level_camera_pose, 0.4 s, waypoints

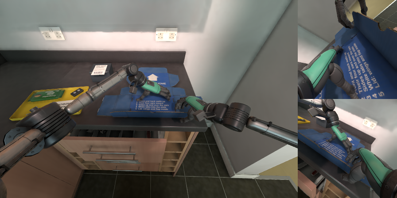R 136 408 332, -36 92 19, -19 -27 95, 45, tips 15 17 124, 21 77 125, 4 77 125, -12 77 122, -28 79 109. L 23 459 459, 2 100 7, -100 2 -3, 96, tips 14 37 105, 21 -130 107, 3 -131 107, -13 -131 104, -31 -125 84. Base. Head 2 40. Camera 455, 0 69 72, 100 0 0
R534602333464592519481473595045t500500500i500500500m500500500r500500500l500500500 L506615365502600507400502497096t500500500i500500500m500500500r500500500l500500500 B500500500 E500500

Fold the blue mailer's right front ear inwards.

R542600346458590510478479595046i500501500 L506617365502600506400502497096t501499501m501502502l500499499
